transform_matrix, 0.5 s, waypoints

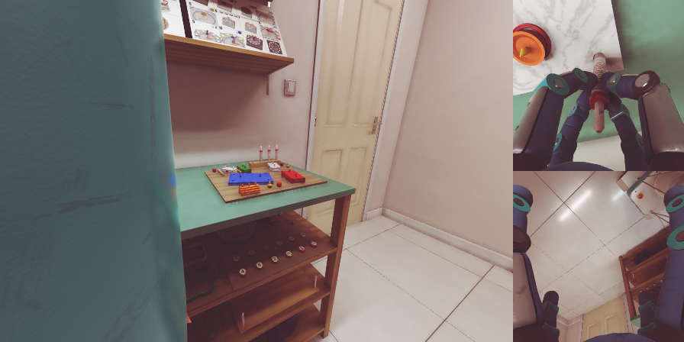R 274 -389 1248, 0 0 -100, 0 100 0, 126, tips 0 -73 123, 72 0 123, 0 72 123, -72 0 123. L -78 856 886, 0 4 -100, -92 -39 -2, 9, tips 0 11 122, 10 0 123, 0 -11 123, -12 0 122. Base. Head 60 16. Camera 124 80 1035, 49 83 -27, 86 -51 0
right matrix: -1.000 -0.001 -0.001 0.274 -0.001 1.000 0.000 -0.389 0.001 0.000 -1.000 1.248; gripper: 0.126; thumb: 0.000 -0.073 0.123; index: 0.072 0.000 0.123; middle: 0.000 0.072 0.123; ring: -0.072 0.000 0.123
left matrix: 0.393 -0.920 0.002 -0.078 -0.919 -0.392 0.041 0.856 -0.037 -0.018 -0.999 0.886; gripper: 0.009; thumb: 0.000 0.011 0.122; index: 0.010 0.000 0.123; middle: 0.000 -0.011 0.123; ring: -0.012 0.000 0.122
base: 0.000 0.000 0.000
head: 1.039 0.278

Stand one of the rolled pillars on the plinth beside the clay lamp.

left matrix: 0.392 -0.920 0.002 -0.078 -0.919 -0.392 0.041 0.857 -0.037 -0.018 -0.999 0.873; gripper: 0.000; thumb: 0.000 0.002 0.117; index: -0.001 0.001 0.117; middle: -0.001 0.003 0.115; ring: 0.001 0.001 0.115
head: 1.037 0.279
